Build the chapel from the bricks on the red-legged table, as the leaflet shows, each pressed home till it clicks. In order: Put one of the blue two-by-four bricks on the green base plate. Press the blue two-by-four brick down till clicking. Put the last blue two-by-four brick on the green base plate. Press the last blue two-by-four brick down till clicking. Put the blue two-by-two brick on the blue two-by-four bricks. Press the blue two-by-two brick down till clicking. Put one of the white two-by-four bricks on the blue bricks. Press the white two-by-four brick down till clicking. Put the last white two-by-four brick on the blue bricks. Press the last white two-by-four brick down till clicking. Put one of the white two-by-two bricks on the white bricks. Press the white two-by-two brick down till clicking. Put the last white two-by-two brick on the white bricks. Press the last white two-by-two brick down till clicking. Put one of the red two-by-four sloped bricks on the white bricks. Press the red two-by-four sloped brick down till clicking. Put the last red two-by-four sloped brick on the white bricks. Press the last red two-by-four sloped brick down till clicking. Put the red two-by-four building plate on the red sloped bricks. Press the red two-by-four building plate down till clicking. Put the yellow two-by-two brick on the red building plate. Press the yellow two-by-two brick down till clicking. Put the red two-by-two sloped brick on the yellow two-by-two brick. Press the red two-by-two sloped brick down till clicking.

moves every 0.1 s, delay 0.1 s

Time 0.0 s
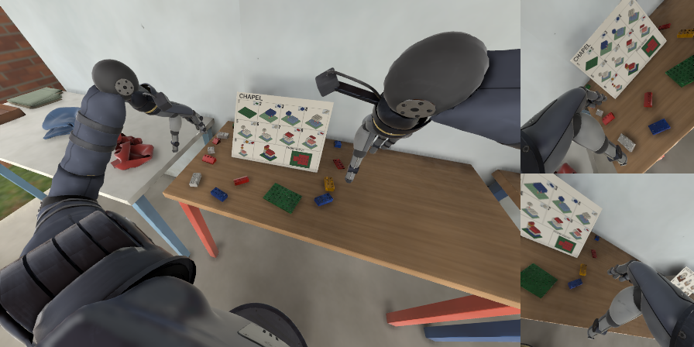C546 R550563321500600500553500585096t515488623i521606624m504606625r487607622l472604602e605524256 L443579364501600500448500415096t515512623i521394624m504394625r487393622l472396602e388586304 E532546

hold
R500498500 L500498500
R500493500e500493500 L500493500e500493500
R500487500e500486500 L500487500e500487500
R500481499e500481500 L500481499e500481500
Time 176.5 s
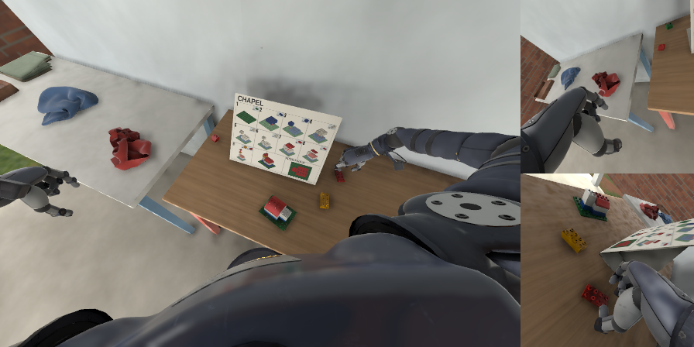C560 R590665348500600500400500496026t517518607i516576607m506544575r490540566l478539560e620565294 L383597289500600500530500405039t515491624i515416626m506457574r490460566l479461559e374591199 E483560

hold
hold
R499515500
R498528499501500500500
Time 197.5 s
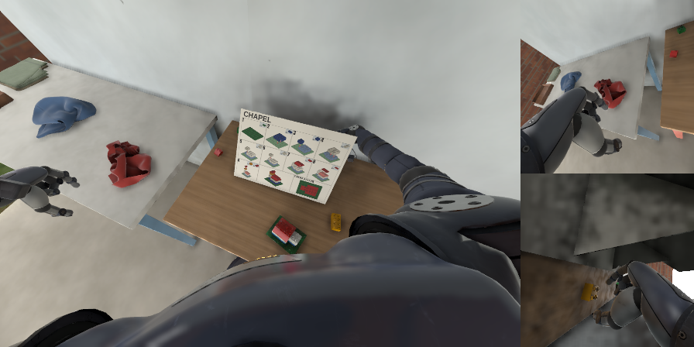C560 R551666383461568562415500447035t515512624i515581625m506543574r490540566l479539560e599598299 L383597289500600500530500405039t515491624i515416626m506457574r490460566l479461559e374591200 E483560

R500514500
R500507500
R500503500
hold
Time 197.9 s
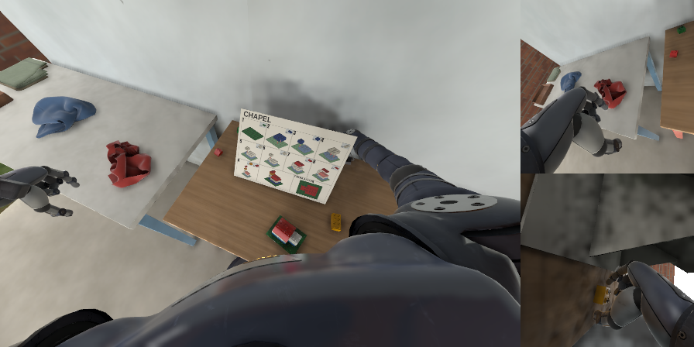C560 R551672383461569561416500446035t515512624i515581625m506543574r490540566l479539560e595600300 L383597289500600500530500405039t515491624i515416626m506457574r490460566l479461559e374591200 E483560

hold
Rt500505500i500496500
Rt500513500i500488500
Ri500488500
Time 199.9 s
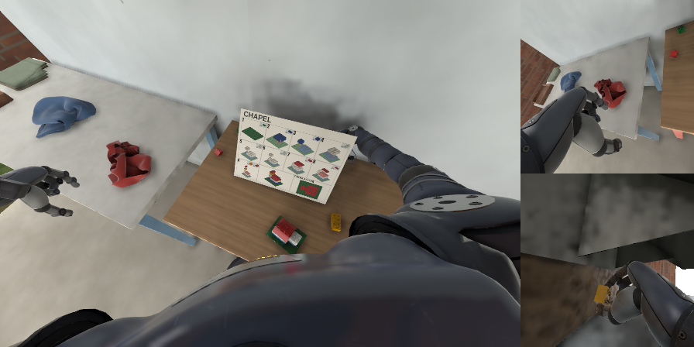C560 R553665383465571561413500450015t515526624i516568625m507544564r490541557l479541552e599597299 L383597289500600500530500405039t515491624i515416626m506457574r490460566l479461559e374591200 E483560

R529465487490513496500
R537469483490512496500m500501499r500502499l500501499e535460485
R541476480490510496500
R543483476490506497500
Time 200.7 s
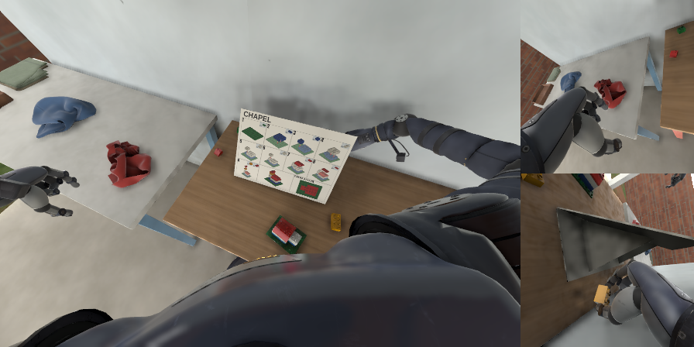C560 R587648363486589543405500468016t515526624i516568625m507545562r490543555l478542551e623569286 L383597289500600500530500405039t515491624i515416626m506457574r490460566l479461559e374591200 E483560

R535498461492489497500
R523498456492487496500
R509496452491487495500
R490495453491487495500
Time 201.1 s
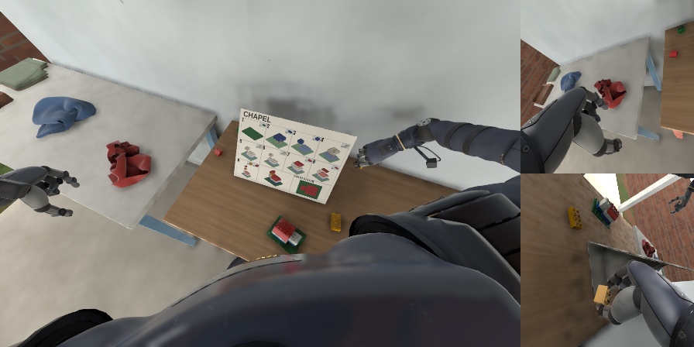C560 R599647342484595528413501450016t515526624i516568625m507545562r490543555l478542551e627552282 L383597289500600500530500405039t515491624i515416626m506457574r490460566l479461559e374591200 E483560

R475493457491488495500
R464493461493490495500
R459494465495492496500
R457494468496494498500
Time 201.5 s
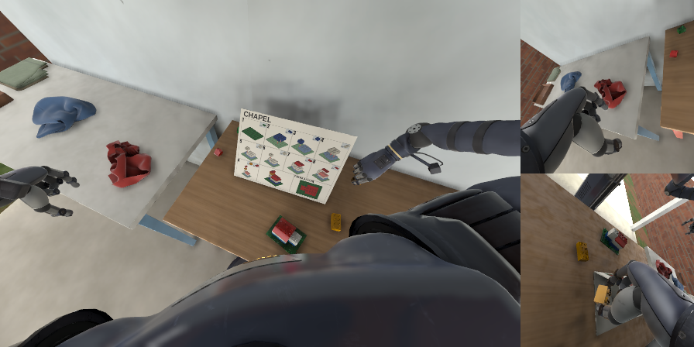C560 R585644324488598516422501437016t515526624i516568625m507545562r490543555l478542551e627540283 L383597289500600500530500405039t515491624i515416626m506457574r490460566l479461559e374591200 E483560

R455493471497496499500
R453494474
R451495476500500501500t502516496
R450495479501502502500
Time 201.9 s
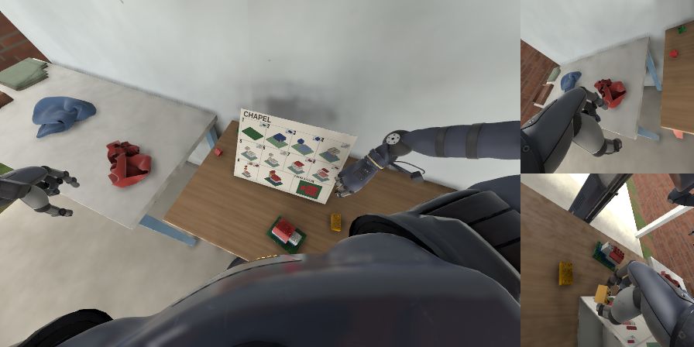C560 R565642312489598514424501435016t515526624i516568625m507545562r490543555l478542551e626540284 L383597289500600500530500405039t515491624i515416626m506457574r490460566l479461559e374591200 E483560

R449495482502503502500
R448496486503504503500
R448498490504505504500
R447499495506507505500
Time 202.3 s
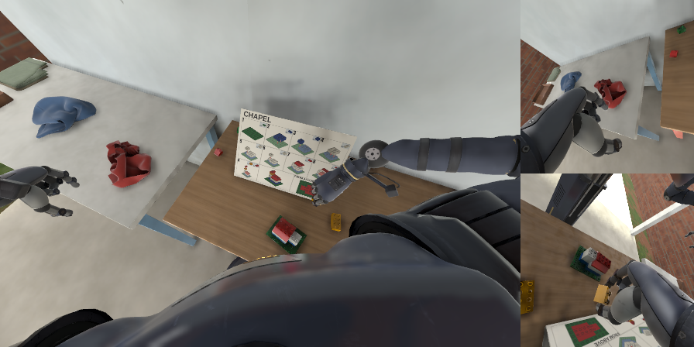C560 R545640306487598518421501438016t516526624i516568625m507545562r490543555l478542551e627549283 L383597289500600500530500405039t515491624i515416626m506457574r490460566l479461559e374591200 E483560

R446500499508508506500
R447501503509509506500
R447502506511510507500
R447504509512511507500
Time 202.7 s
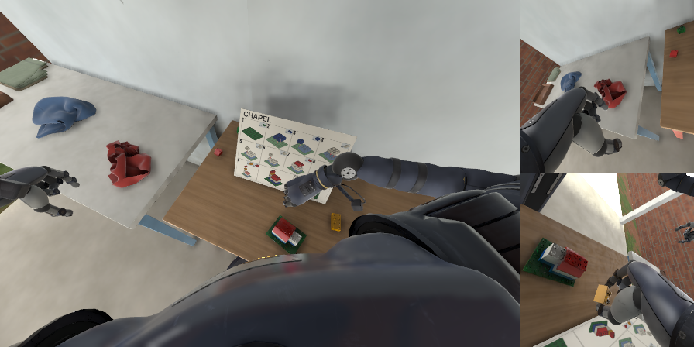C560 R518640307481592534413500450016t516526624i516568625m507545562r490543555l478542551e620583279 L383597289500600500530500405039t515491624i515416626m506457574r490460566l479461559e374591200 E483560

R448507511512511506500
R450512512512512505500
R451517513513513505500
R454524513513514504500
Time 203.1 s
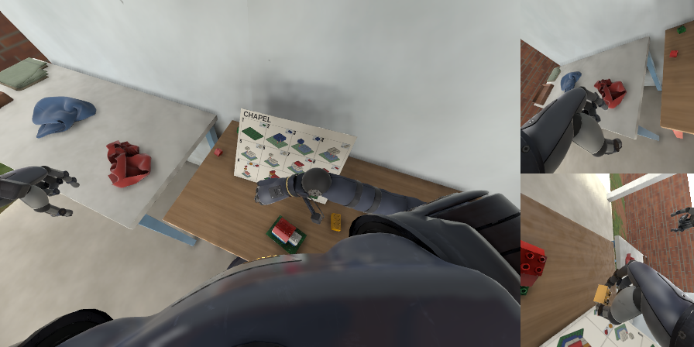C560 R498644313481584551406500465016t516526624i516568625m507545562r490543555l478542551e606605275 L383597289500600500530500405039t515491624i515416626m506457574r490460566l479461559e374591200 E483560

R458530512512515503500
R462536510511516502500
R466540507510515501500
R476535502508512500500
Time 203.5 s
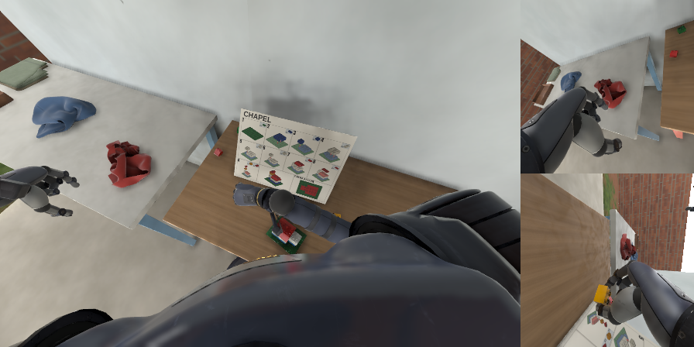C560 R480656319491573567401500487016t516526624i516568625m507545562r490543555l478542551e582624259 L383597289500600500530500405039t515491624i515416626m506457574r490460566l479461559e374591200 E483560

R486527499506508500500
R495516498
hold
R502502500
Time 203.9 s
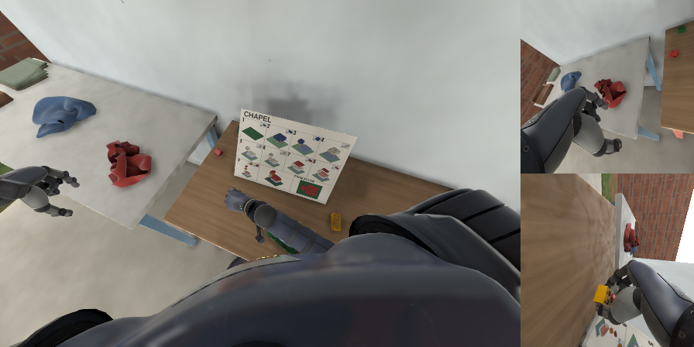C560 R475665319498569573400500497016t516526624i516568625m507545562r490543555l478542551e568629247 L383597289500600500530500405039t515491624i515416626m506457574r490460566l479461559e374591200 E483560

hold
hold
hold
R500510499
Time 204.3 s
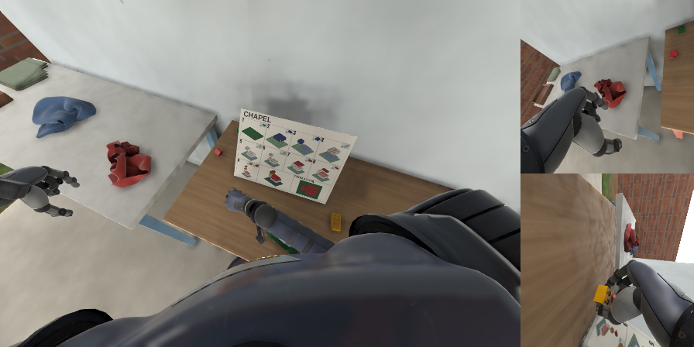C560 R475666319498569573400500497016t516526624i516568625m507545562r490543555l478542551e568629246 L383597289500600500530500405039t515491624i515416626m506457574r490460566l479461559e374591200 E483560

R499518500500501499500
R499516500
R500510500t501512497i501487497
Rt500504499i500496499
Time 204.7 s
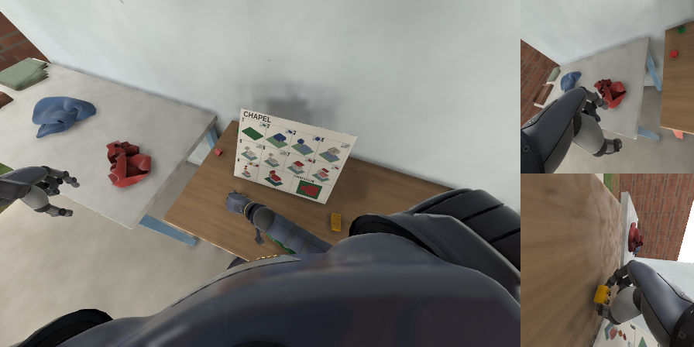C560 R474671319499569573400501498016t516526624i516568625m507545562r490543555l478542551e566629245 L383597289500600500530500405039t515491624i515416626m506457574r490460566l479461559e374591200 E483560

Rt500499500i500501500
Rt500498500i501502500
Rt500497500i501503500
Rt500496500i500504500
Rt500491500i500509500m500499505r500498504l500498504
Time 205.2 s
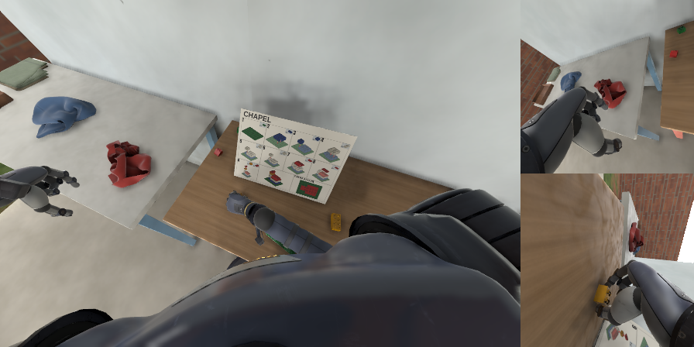C560 R475672319499569573400501498021t516523624i516571625m507545562r490543555l478542551e566629245 L383597289500600500530500405039t515491624i515416626m506457574r490460566l479461559e374591200 E483560

Ri499507500m500499506l500499503
Rt499494500m500500506r500498507l501498505
Rm500500506r500500504l501499502
Ri500501500m500499505r500500502l500500502
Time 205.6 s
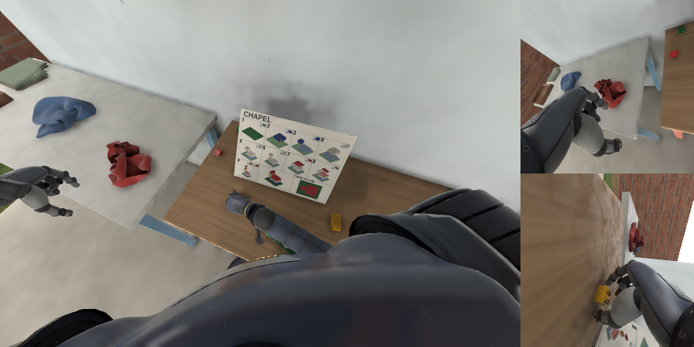C560 R475672319499569573400501498032t515515624i515579625m507544568r490541560l478540554e566629245 L383597289500600500530500405039t515491624i515416626m506457574r490460566l479461559e374591200 E483560

Rm500499504r500500502l500500502
R500499500499499500500
R500492501492497500500r500500502
R500485502485495500500m500500501r500500502l500500502
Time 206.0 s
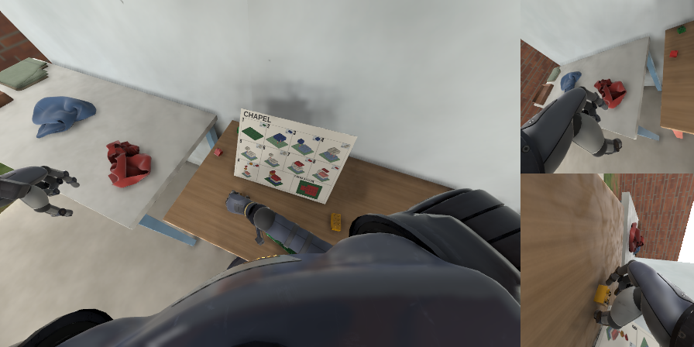C560 R475672319499569572400501497033t515514624i515580625m507544573r490541564l478540557e567629246 L383597289500600500530500405039t515491624i515416626m506457574r490460566l479461559e374591200 E483560

R500482503482494499500e510498542
R501483503482493498500r500499501
R501482503482493498500r500499501l501500501
R502483503482493498500t500501500i500499500
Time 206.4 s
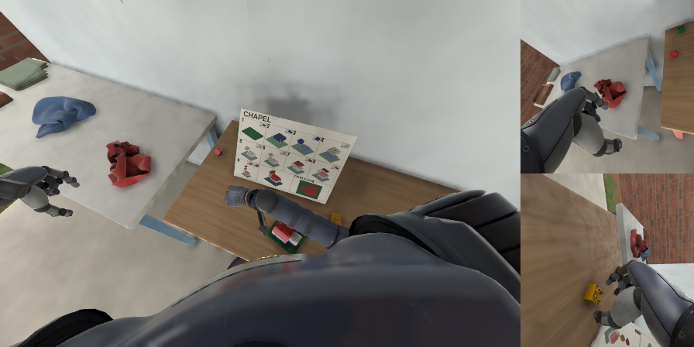C560 R475665319494586551401501487033t515514624i515580625m507544574r490540566l478540559e571627267 L383597289500600500530500405039t515491624i515416626m506457574r490460566l479461559e374591200 E483560

R502489504482493497500t500506500i500495500m500500499r500500499l501500500
R502495505482494496500t500501500i500499500m499500500r500501500
R502498505482494496500r500501500
R502499505482493496500r500500501
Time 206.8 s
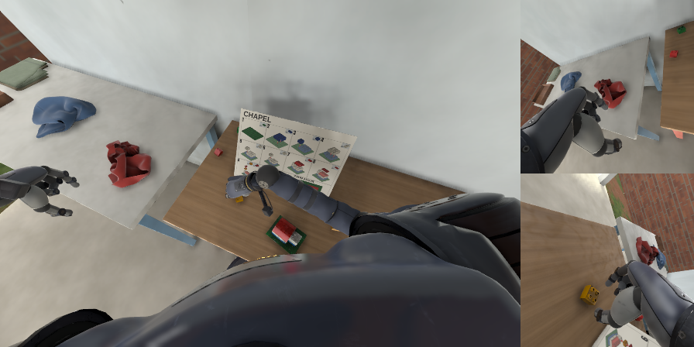C560 R475661320495595529402501479028t515517624i515577625m506544574r490540566l479540559e570625278 L383597289500600500530500405039t515491624i515416626m506457574r490460566l479461559e374591200 E483560

R502499504482493495500
R501499504483494495500
R501499503490497497500
hold
